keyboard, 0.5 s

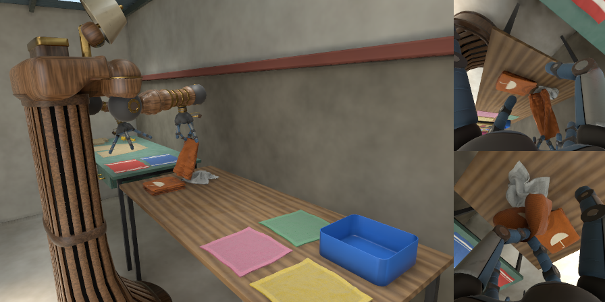R -282 348 1984, 7 100 5, -76 9 -65, 0, tips 0 -11 177, 116 0 177, 0 7 174, -116 0 177. L -686 410 2084, 34 93 -15, -30 26 92, 90, tips 0 55 179, 146 0 157, 0 -55 179, -146 0 158. Base. Camera 649, -1 22 98, 100 4 0

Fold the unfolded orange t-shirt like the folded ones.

R> d20 w15 i1 l1
